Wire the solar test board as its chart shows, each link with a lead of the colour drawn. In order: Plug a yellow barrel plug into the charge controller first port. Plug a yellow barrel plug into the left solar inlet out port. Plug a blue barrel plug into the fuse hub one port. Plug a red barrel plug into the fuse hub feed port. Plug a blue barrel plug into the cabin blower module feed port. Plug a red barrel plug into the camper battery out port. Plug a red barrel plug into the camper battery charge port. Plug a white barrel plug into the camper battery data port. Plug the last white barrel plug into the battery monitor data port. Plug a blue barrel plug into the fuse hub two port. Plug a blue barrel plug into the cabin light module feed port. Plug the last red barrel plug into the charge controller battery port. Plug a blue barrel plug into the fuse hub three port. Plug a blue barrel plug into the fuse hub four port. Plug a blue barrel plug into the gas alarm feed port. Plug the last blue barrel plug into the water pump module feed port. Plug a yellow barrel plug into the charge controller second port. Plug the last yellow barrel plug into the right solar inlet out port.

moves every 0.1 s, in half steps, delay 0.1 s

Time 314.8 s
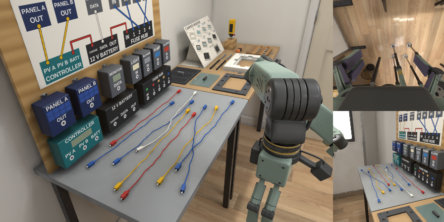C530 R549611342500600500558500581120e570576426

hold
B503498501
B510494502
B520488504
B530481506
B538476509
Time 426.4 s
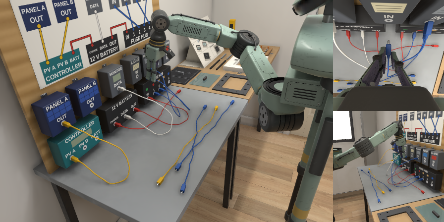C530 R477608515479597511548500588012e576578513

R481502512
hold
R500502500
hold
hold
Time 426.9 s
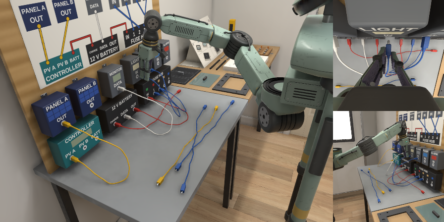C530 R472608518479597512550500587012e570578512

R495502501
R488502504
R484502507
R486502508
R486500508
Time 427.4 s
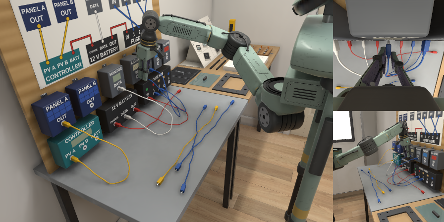C530 R470608519479597512550500587012e568579511

R486502508501500503500
R483502509
R483502509
R486502508
hold
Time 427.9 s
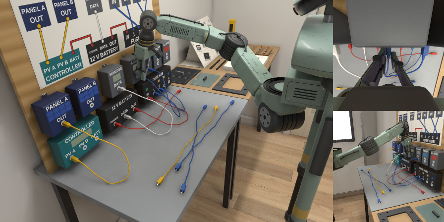C530 R468608520479597512549500587012e565579511

R496502502
R503502499
R504502498
hold
hold
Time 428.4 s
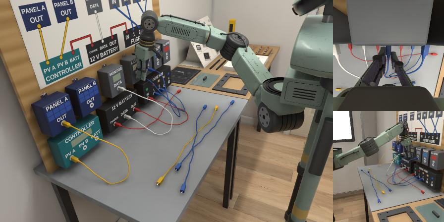C530 R468608520477597513550500587012e567579511

R500500500500500500500
hold
hold
hold
R500500500500500500512
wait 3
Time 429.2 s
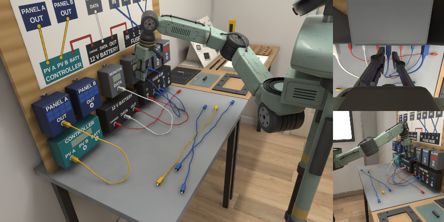C530 R468608520477597513549500587022e567579511

R507496497
R522486487499500497500
R538474479499502497500
R551466470500506500500
R567468463500514500500e557474499
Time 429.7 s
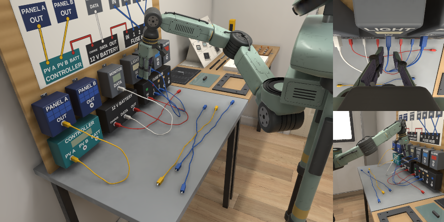C530 R474604517478597513550500586024e570578511

R590480451498528499500e576470497
R606498456498542499500e589476495
R608520483497554498500e591488496
R594542522497558498500e581500497
R574560563497556498500e564514501
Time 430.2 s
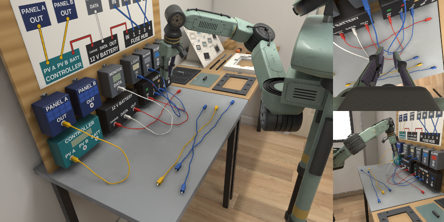C530 R496603508483597519574500568024e591572511

R558572593497554498500e548524506
R549574602497552498500e535526507
R549576604498554499500e530528509
R547574603500552500500e524528507
R545572604500552500500e514528508
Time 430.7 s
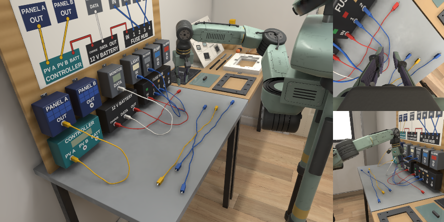C530 R513621531494597522597500522024e605578512

R538570607500554500500e497530512
R516562610500556500500e469528516
R474542608500556500500e420524520
R441528602500554500500e385522517
R430524582502544501500
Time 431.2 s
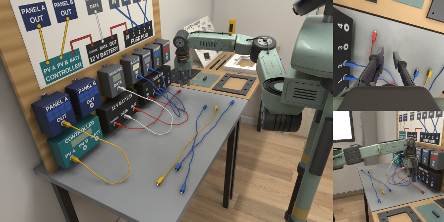C530 R516639563507598519594500467024e598586516

R442528558503534499500
R469532528503518499500
R488530509
R497516501503500502500
hold
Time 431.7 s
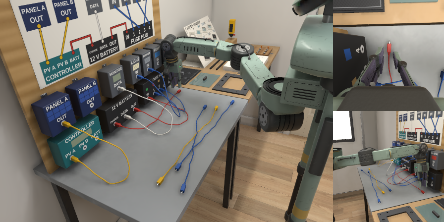C530 R507646573512598518585499448024e578593518

hold
hold
hold
R500512500500502500500
R502526501500504500500
R502534501
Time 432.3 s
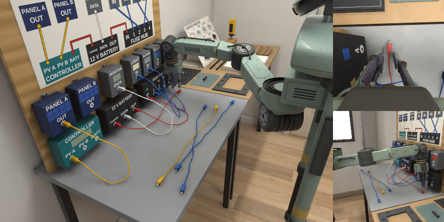C530 R507647573511598518585500447024e579593518

R500532500e503510502
R500526500e502504501
R500518500
R500510500
R500504500
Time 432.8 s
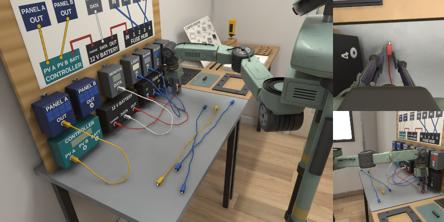C530 R507655573512598518584500446024e579596519

hold
R500500500502500501476
hold
hold
hold
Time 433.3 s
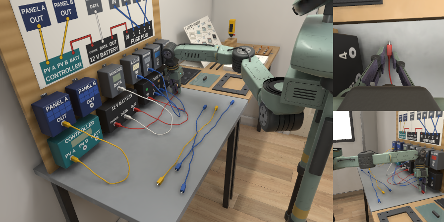C530 R507655573511598519584501446017e580596519

hold
hold
hold
hold
R505480496
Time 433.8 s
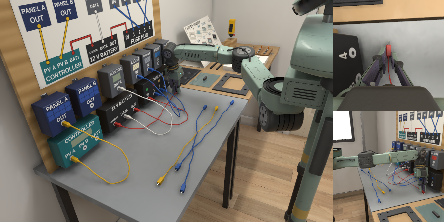C530 R507655573511598519584501446012e580596519

R511462486500496500500
R535464453500488500500
R557478420498480499500e596474495
R572490403498476499500e613470486
R576498397497474498500e610478480
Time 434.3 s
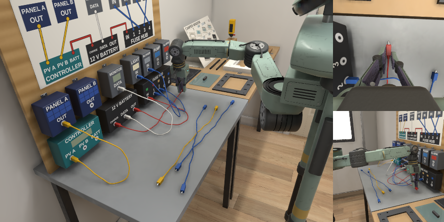C530 R516648561509597521590501456012e593591518

R579502391495474497500e606486475
R578502393493474496500e596492472
R577500395491474495500e589494469
R577500395490474497500e584498464
R575502391489474496500e581502462
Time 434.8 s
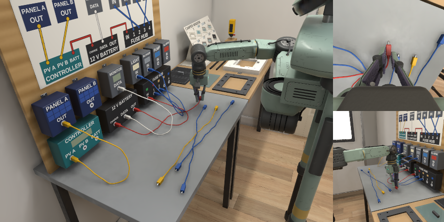C530 R537648533506598520598498479012e621587511

R568502387489472496500e572504462
R544502380487470494500e543502475
R515500374488468493500e508498495
R479500375489468491500e457488521
R453502376492468490500e416476538
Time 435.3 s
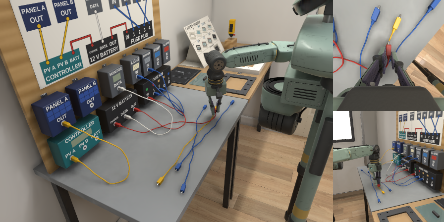C530 R548648501505599514600494507012e636587503

R441502378495468492500e385468543
R440500379499470495500e365486545
R437500376502470497500e341500542
R438502378504470498500e330496526
R438500378504468500500e317504509
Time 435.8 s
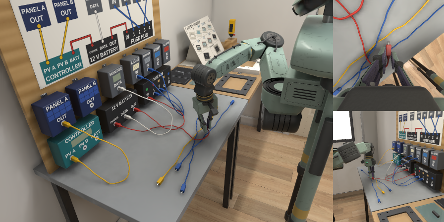C530 R532649468508598516593487535012e603582514

R440500379503468502500e321498483
R438502374502468504500e321498464
R438500378503470507500e328510448
R432498384500470507500e348510434
R424498398498470508500
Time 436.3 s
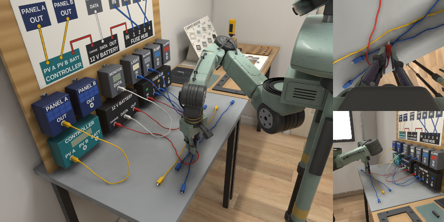C530 R516649435500598522579487560012e554581508

R401492436496472511500
R381486477494474513500
R372484514493480512500e488518497
R372484537496484511500e499516506
R373484547498486511500e497516505
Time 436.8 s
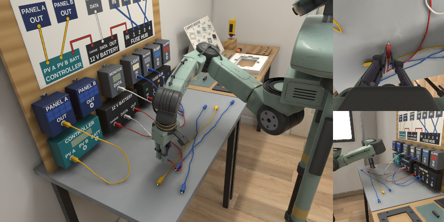C530 R487646427488598517564495576012e535584497

R375484548499486509500e489516498
R377484550499486509500e484516492
R380486549500486507500e479512488
R391494549501488505500e479512485
R400500550501490505500e477514484
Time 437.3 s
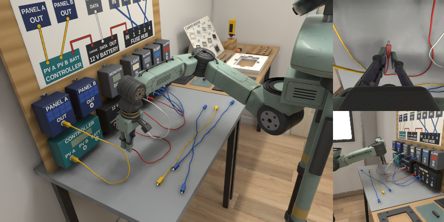C530 R455642439481597513554499584012e531588495

R410504549e477518484
R423508547501496503500e479516485
R443510536501496503500e484512488
R460506527501496503500
R479502515
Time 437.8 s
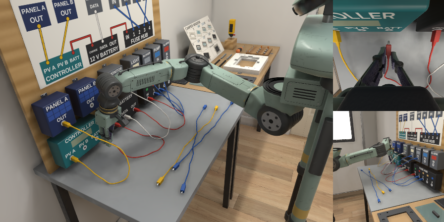C530 R435644449479597512550500587012e525592491

hold
R499500502
hold
hold
hold
R492500505
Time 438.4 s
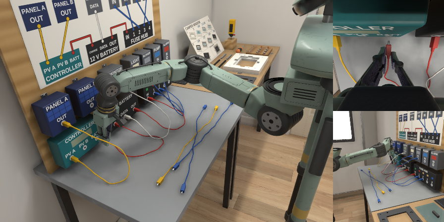C530 R434644450478597512549500587012e524593490

R486500508
R486500508
R486500508
R486500508
R485500510
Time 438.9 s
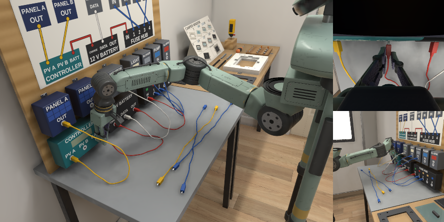C530 R431644452479597512549500587012e523594489

R482502510
R482502510
hold
hold
R496502502
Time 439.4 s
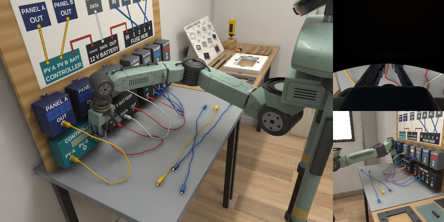C530 R429644453480597512549500587012e521594488

R503502499
hold
R503500499
R503500499
hold
R503500499500502500512
hold
